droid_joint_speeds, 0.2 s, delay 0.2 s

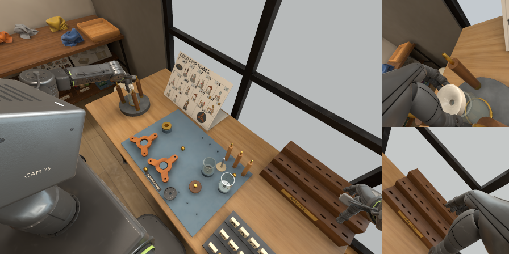R joints 127 81 -114 98 -94 66 -162, 519 -441 335, 0 0 -100, 100 0 0, 81, tips 13 -10 103, 18 89 104, 3 90 105, -11 90 102, -24 88 86. L joints 94 76 -111 79 59 -52 65, 533 581 154, 0 0 -100, -69 -72 0, 47, tips 13 -7 104, 21 -66 105, 6 -66 105, -9 -35 48, -18 -35 43. Torso joints 757. Base. Camera 141 -205 820, 48 39 -78, 66 -75 3

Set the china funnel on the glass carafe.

[0.00, 0.00, 0.00, 0.00, 0.00, 0.00, 0.00, 0.00, 0.000, 0.000, 0.000, 0.000, 0.000, 0.000, 0.000, 0.000, 0.000, 0.000, 0.000, 0.000, 0.000, 0.000, 0.000, 0.00, 0.00, 0.00, 0.00, 0.00, 0.00, 0.00, 0.60, 0.000, 0.000, 0.000, 0.000, 0.000, 0.000, 0.000, 0.000, 0.000, 0.000, 0.000, 0.000, 0.000, 0.000, 0.000, 0.000, 0.000, 0.000, 0.00]
